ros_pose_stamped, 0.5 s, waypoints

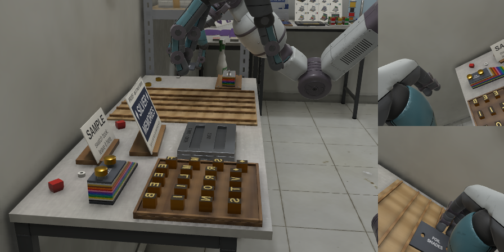R 756 -251 141, 3 0 -100, 100 3 3, 45, tips 21 24 153, 30 88 155, 6 90 154. L 580 469 291, 0 -1 -100, -98 -20 0, 119, tips 22 14 152, 30 -130 154, 6 -130 154. Base. Camera 545 1114 415, 14 -93 -34, -99 -15 0
right_pose: {position: {x: 0.7557, y: -0.2512, z: 0.1412}, orientation: {x: 0.695, y: 0.719, z: 0.014, w: 0.011}}
right_gripper: {position: 0.0450}
right_thumb: {thumb_x: 0.0211, thumb_y: 0.0237, thumb_z: 0.1535}
right_index: {index_x: 0.0299, index_y: 0.0884, index_z: 0.1548}
right_middle: {middle_x: 0.0062, middle_y: 0.0897, middle_z: 0.1540}
left_pose: {position: {x: 0.5801, y: 0.4685, z: 0.2913}, orientation: {x: 0.774, y: -0.633, z: 0.001, w: 0.003}}
left_gripper: {position: 0.1190}
left_thumb: {thumb_x: 0.0216, thumb_y: 0.0135, thumb_z: 0.1519}
left_index: {index_x: 0.0299, index_y: -0.1297, index_z: 0.1536}
left_middle: {middle_x: 0.0058, middle_y: -0.1302, middle_z: 0.1545}
base: {forward: 0.0000, left: 0.0000, turn_left: 0.000}

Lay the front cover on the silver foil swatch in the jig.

right_pose: {position: {x: 0.6840, y: -0.4356, z: 0.1380}, orientation: {x: 0.695, y: 0.719, z: 0.011, w: 0.010}}
right_gripper: {position: 0.0300}
right_thumb: {thumb_x: 0.0217, thumb_y: 0.0282, thumb_z: 0.1531}
right_index: {index_x: 0.0298, index_y: 0.0858, index_z: 0.1542}
right_middle: {middle_x: 0.0063, middle_y: 0.0890, middle_z: 0.1538}
left_pose: {position: {x: 0.5799, y: 0.4682, z: 0.2913}, orientation: {x: 0.774, y: -0.633, z: 0.001, w: 0.002}}
base: {forward: 0.0001, left: -0.0001, turn_left: 0.000}
